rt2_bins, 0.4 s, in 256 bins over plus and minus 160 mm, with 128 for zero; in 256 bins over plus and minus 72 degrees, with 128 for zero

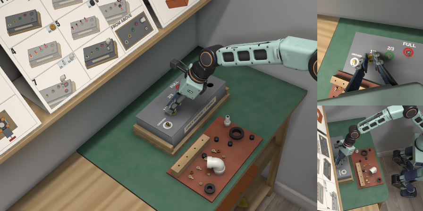R 659 291 922, 36 39 -85, 75 -66 1, 17. Base. Camera -160 704 1871, 64 -28 -71, -49 -87 -10

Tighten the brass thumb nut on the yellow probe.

0 128 128 128 128 128 150 224 128 128 128
